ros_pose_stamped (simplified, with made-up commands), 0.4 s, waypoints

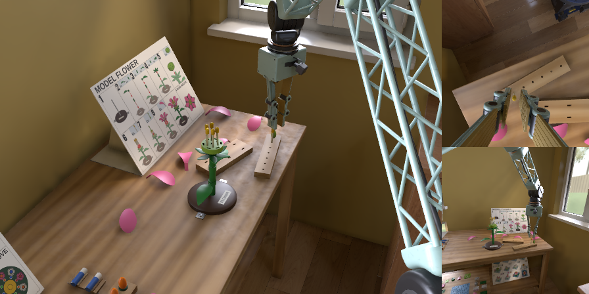R 525 -737 113, 0 0 -100, 51 86 0, 20. Base. Camera 181 591 943, 31 -77 -57, -93 -38 1
pose: {position: {x: 0.5250, y: -0.7374, z: 0.1131}, orientation: {x: 0.263, y: 0.965, z: 0.002, w: 0.001}}
gripper: {position: 0.0197}
base: {forward: 0.0000, left: 0.0000, turn_left: 0.000}

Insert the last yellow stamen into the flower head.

pose: {position: {x: 0.5253, y: -0.7380, z: 0.0911}, orientation: {x: 0.263, y: 0.965, z: 0.000, w: 0.001}}
